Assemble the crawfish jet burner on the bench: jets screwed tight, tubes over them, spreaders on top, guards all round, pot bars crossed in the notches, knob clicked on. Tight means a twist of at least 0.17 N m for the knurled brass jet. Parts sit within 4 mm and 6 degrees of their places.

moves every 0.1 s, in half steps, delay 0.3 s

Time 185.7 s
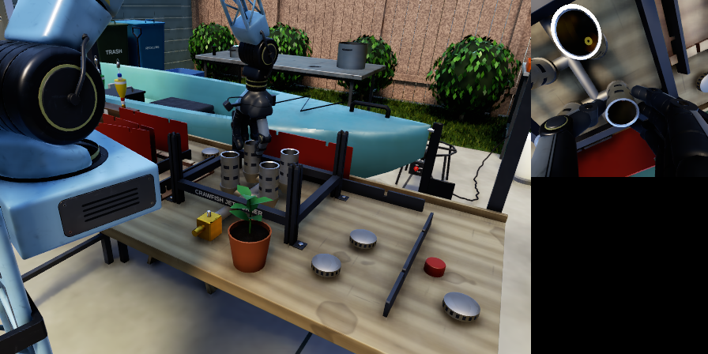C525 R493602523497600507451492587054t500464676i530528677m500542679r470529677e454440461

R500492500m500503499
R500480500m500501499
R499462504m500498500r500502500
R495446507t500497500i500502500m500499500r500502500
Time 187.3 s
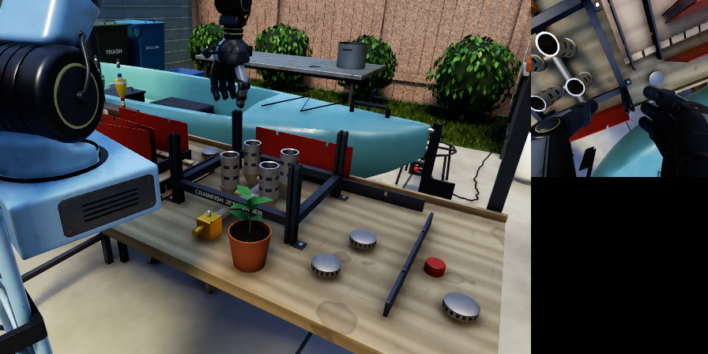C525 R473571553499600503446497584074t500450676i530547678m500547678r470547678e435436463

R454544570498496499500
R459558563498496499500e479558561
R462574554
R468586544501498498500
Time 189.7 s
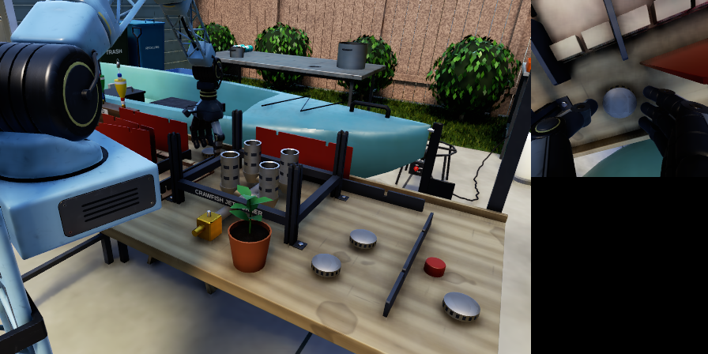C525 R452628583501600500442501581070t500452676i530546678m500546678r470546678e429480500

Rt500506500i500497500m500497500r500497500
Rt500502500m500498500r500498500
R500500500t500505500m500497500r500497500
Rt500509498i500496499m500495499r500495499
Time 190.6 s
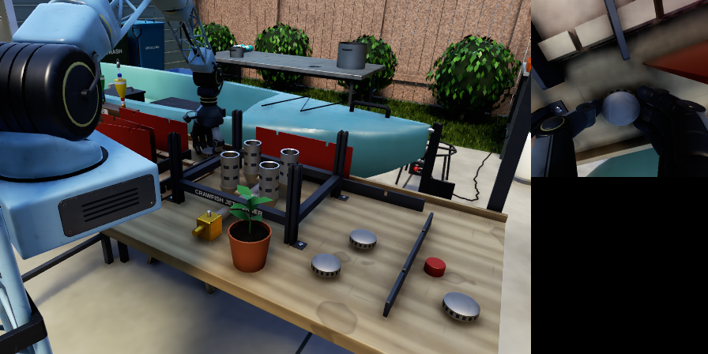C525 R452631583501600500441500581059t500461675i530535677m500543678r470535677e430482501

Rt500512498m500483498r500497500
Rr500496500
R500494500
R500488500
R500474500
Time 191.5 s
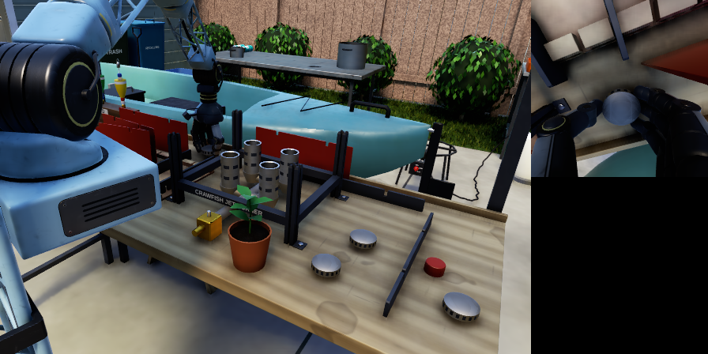C525 R452626583501600500441500581058t500461675i530532677m500543679r470531677e429478499

R510402478
R516400470500498500500e498430454
R521402463e498430450
R524406454
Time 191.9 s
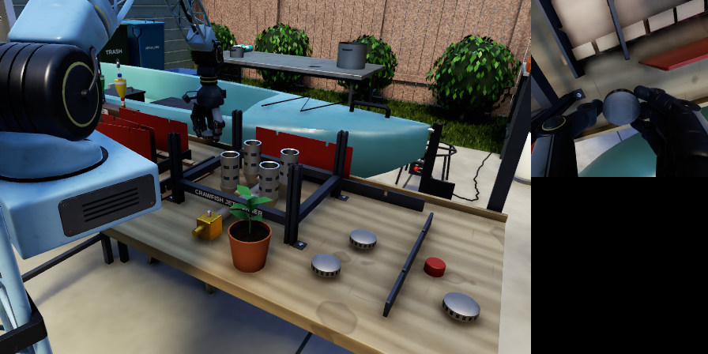C525 R454607580501600500441500581058t500461675i530532677m500543679r470531677e430465491

R528410449
R531416441499498502500
R533424436
R537438431
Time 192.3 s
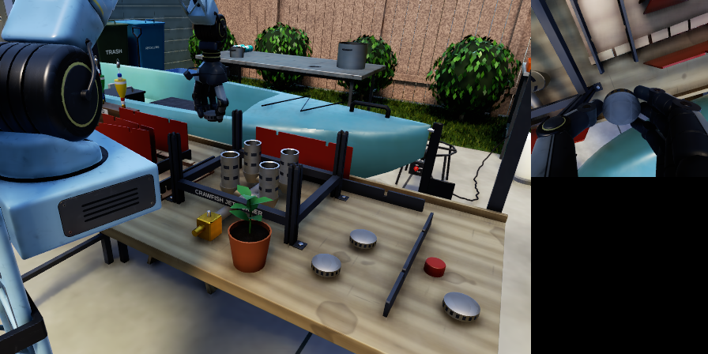C525 R460585569501600501441499580058t500461675i530532677m500543679r470531677e430450479

R542454424498498499500
R544474418498496499500
R547490411e513464449
R548506407499498502500e515470454
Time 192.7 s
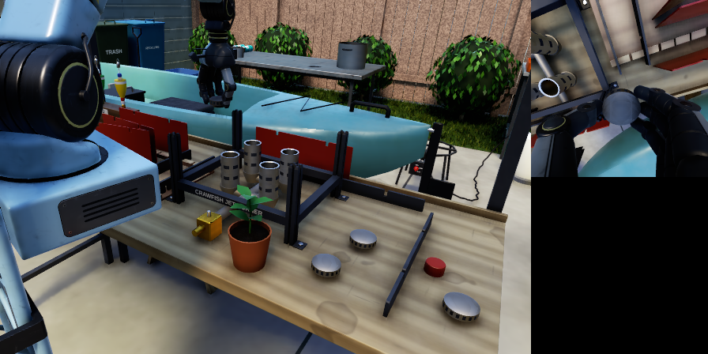C525 R466574556500600501439499580058t500461675i530532677m500543679r470531677e433437465

R548514407
R548518407500498500500
R548518407500496500500
R546518406
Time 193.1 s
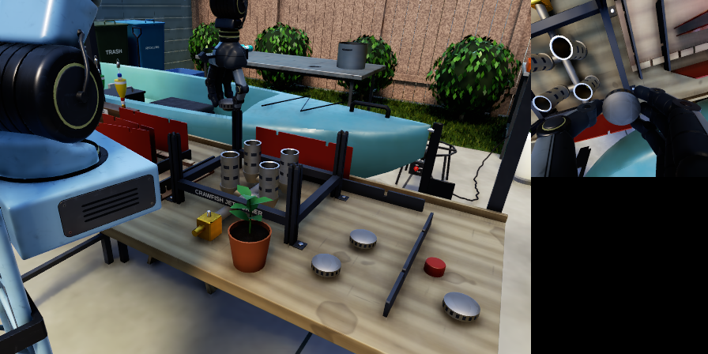C525 R477574536499600502438498578058t500461675i530532677m500543679r470531677e437430455

R549518405499498502500
R548518407
R548518407500498500500
R548518407498496499500e522490470
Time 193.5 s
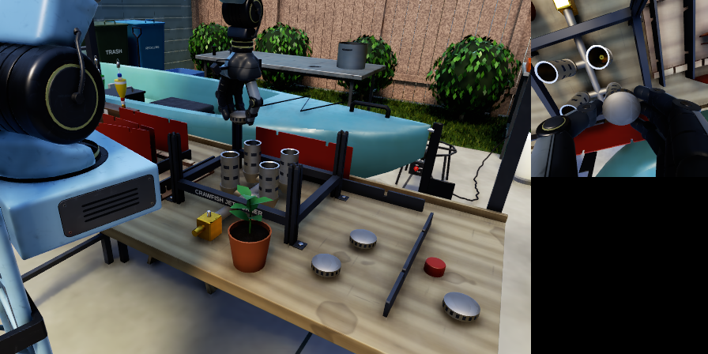C525 R487578516499600502436498577058t500461675i530532677m500543679r470531677e443426446

R548520407e523494472
R545524415500498500500e526498476
R539526425500498500500
R531524441500498500500
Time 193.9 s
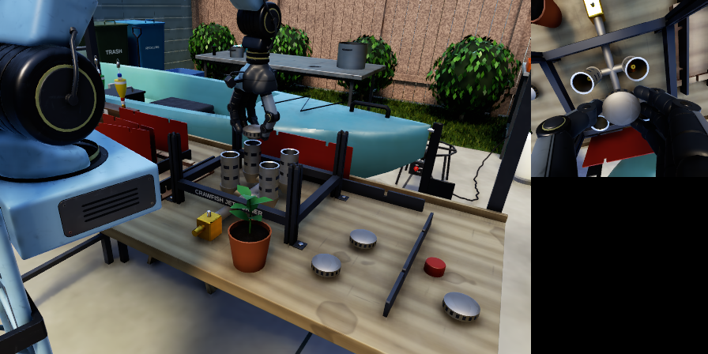C525 R498583493499600502435497576058t500461675i530532677m500543679r470531677e448424438

R520524458
R512520475
R505514487
R501508496
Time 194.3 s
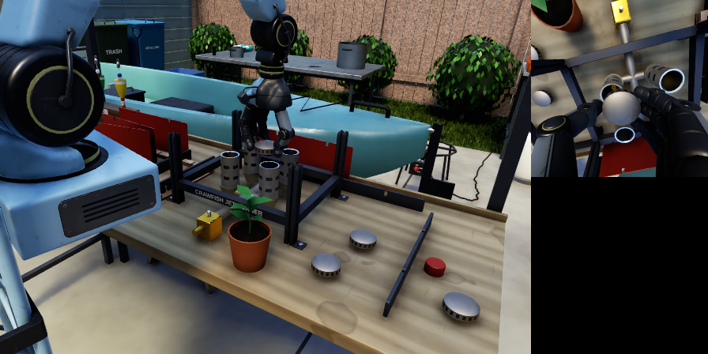C525 R504589482498600503434497575058t500461675i530532677m500543679r470531677e454424435

hold
R500498500
hold
hold
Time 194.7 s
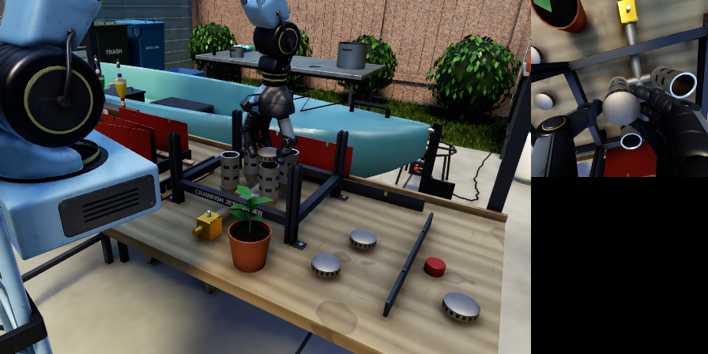C525 R505591481498600502434497575058t500461675i530532677m500543679r470531677e456425436

hold
R500502500
R500506500
R502512501498500499500
R502518501t500509499m500487498r500498500
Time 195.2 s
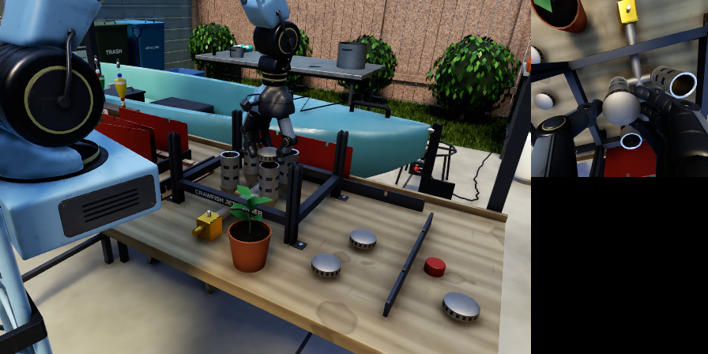C525 R505591481498600502434497575058t500461675i530532677m500543679r470531677e456425436

R500518500t500503500i500499500m500496500r500499500
R501516498t500500499i500501500m500501500r500501500
R501510498t500500499
R500506500t500500499i500502500m500501500r500501500
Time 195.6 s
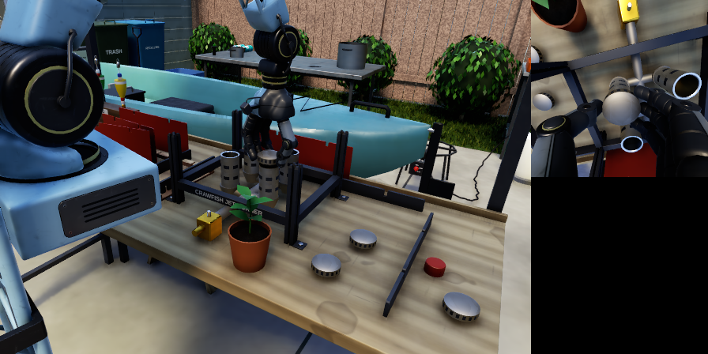C525 R505594481499600501434498575058t500461676i530532677m500543679r470531678e458427438

Rt500499500r500501500
Rt500498500i500503500m500502500r500502500
Ri500502500
hold
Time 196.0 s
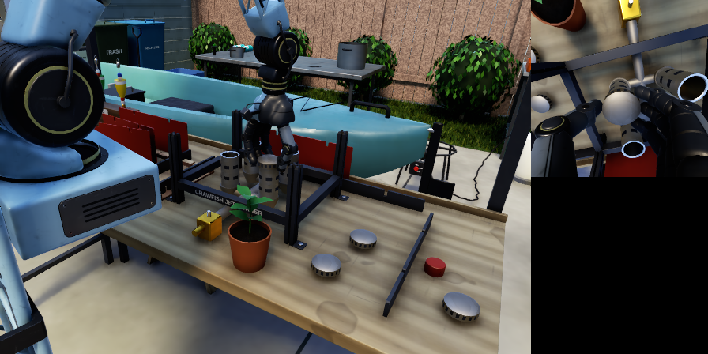C525 R505596481499600502434498575062t500459675i530533677m500545679r470532678e459428439

Rt500498500i500505500r500505500
R500502500t500495500i500509500m500504499r500510500
Rt500494500i500510500m500505499r500511500
R500492500t500495501i500507501m500503500
R500478500m500500499
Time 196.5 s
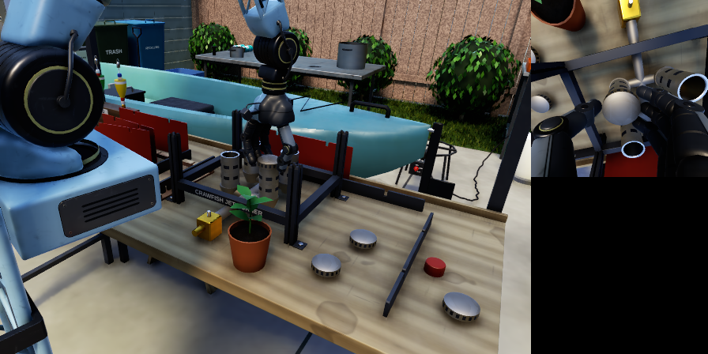C525 R505596481499600502434498575069t500456675i530541677m500548678r470540678e459428439

R503464497500502500500m500498500
R512454492500504500500t500498500i500502500m500499500r500502500
R528452483500510500500m500499500
R544454474500516500500m500499500
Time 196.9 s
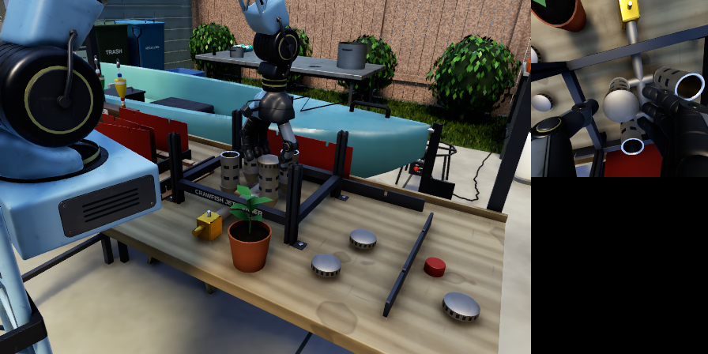C525 R505592481499600502434498575074t500452676i530546678m500549678r470545678e457426437

R561468463498522499500
R575484456498526499500e517504496
R583506450497530501500
R583522450498530499500
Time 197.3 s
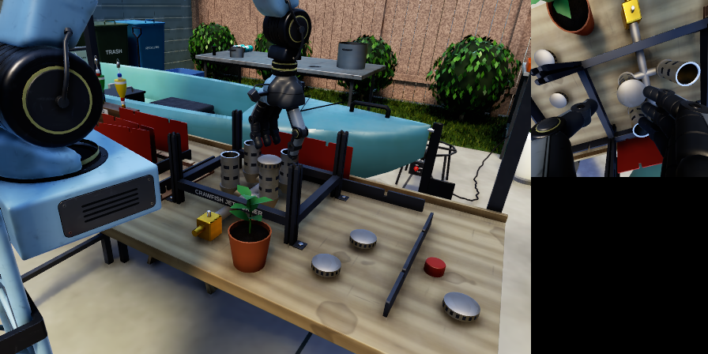C525 R514582475499600501443498582075t500450676i530548678m500548678r470547678e455423431

R583540450498530499500
R578550453499528497500
R575560454499528497500
R573564455501526498500
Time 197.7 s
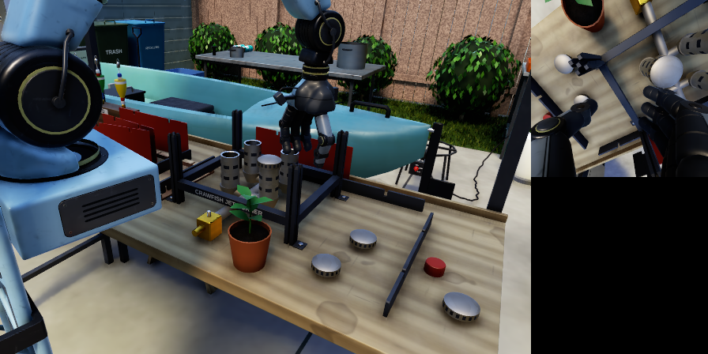C525 R532587464499600500463499593075t500450676i530548678m500548678r470547678e465428433

R572568457501526498500
R570570456499526497500e568556517
R564570462499524497500e566558519
R556568466499520497500e562556511
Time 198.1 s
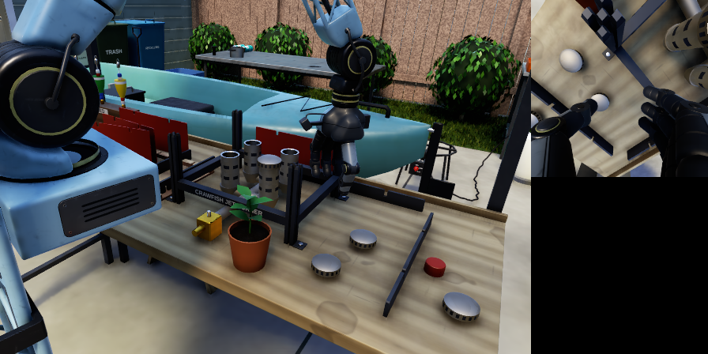C525 R548600454500600500482500598075t500450676i530548678m500548678r470547678e481438435

R543562471501514498500e554548505
R531552480501510498500e542540503
R516536491501506498500e527528502
R506522496501504498500e515516501
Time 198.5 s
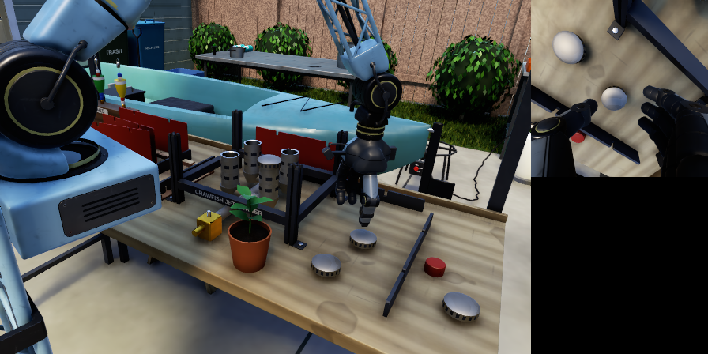C525 R560615446500600499497501600075t500450676i530548678m500548678r470547678e494450438

R503510499e506506500
Re503502499
R500500500
hold
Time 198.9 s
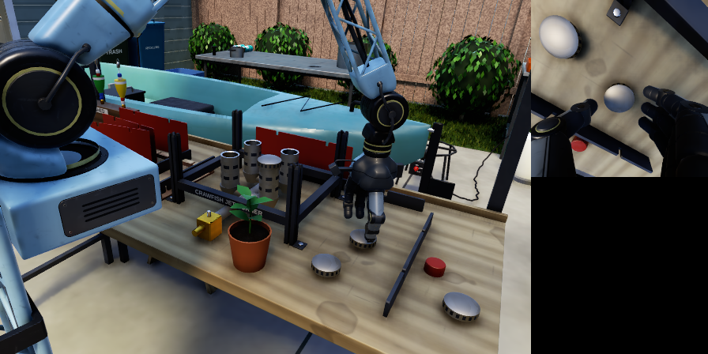C525 R562621445501600500501500600075t500450676i530548678m500548678r470547678e499454439

hold
R500504500
R501512498
R501524498
R501532498t500502500i500498500m500498500r500498500
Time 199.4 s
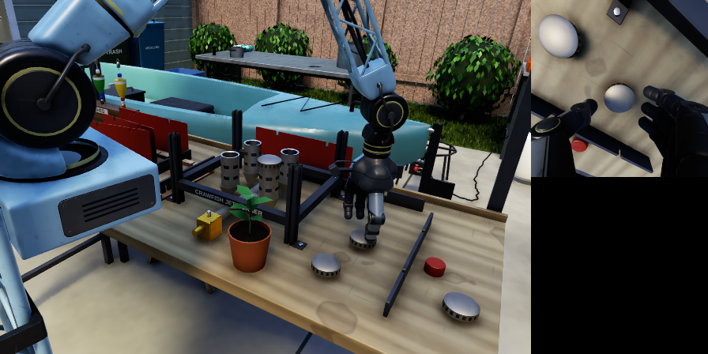C525 R563621445501600500501500600075t500450676i530548678m500548678r470547678e499454438

R500534500t500505500i500495500m500495500r500495500
R500530500m500495500
R500520500t500505500i500495500m500495500r500495500
R498510499t500501500i500499500m500499500r500500501
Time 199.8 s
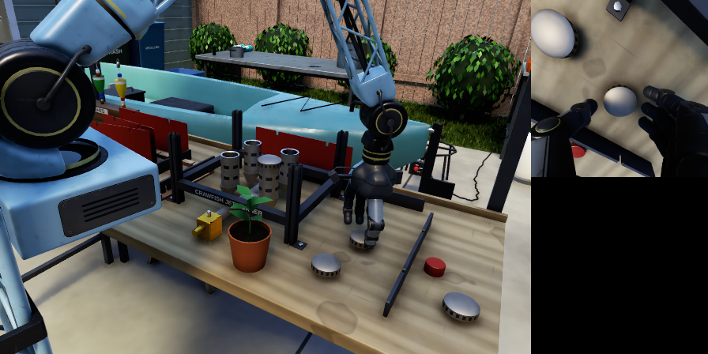C525 R563627445501600500501500600071t500452676i530546678m500546678r470545678e502458439

R498504499t500506499i500497500m500497500r500497500
Rt500503500r500498500
Rt500505500i500497500m500497500r500497500
Rt500508498i500496499m500495499r500496499
